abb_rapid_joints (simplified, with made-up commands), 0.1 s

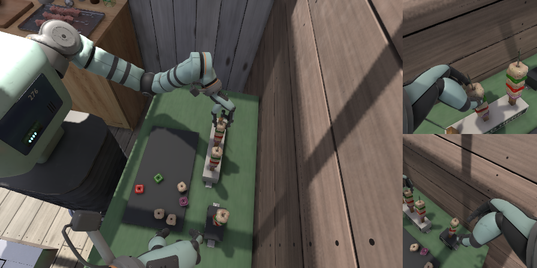R joints 93 80 -59 98 -97 74 -160, 545 -211 373, -8 41 -91, 98 18 0, 19, tips 13 17 104, 13 62 105, 5 36 62. L joints 51 20 0 96 71 -112 69, 602 140 204, 0 -46 -89, -100 1 0, 13, tips 15 -22 104, 15 -56 106, 5 -38 53. Torso joints 235. Base. Camera 566 -229 751, -4 51 -86, 98 17 6
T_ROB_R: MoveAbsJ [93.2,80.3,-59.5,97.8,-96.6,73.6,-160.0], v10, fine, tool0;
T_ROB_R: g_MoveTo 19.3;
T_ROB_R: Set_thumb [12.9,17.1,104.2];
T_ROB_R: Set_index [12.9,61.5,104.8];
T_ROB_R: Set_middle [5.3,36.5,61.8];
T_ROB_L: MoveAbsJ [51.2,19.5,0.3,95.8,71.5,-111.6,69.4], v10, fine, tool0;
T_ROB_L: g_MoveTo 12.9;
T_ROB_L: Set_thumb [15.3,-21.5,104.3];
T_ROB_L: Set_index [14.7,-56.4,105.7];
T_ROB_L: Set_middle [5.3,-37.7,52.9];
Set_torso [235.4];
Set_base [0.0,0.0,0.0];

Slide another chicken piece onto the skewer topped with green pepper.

T_ROB_R: MoveAbsJ [93.3,80.4,-59.4,97.9,-96.6,73.7,-160.0], v10, fine, tool0;
T_ROB_R: g_MoveTo 19.5;
T_ROB_R: Set_thumb [13.0,16.9,104.2];
T_ROB_R: Set_index [13.0,61.1,104.8];
T_ROB_R: Set_middle [5.3,36.4,61.1];
T_ROB_L: MoveAbsJ [50.9,19.4,0.1,95.8,71.2,-111.5,69.3], v40, fine, tool0;
T_ROB_L: g_MoveTo 43.4;
T_ROB_L: Set_thumb [13.3,4.5,105.4];
T_ROB_L: Set_index [12.7,-82.4,105.7];
T_ROB_L: Set_middle [5.4,-35.7,58.9];
Set_base [0.0,-0.1,0.0];
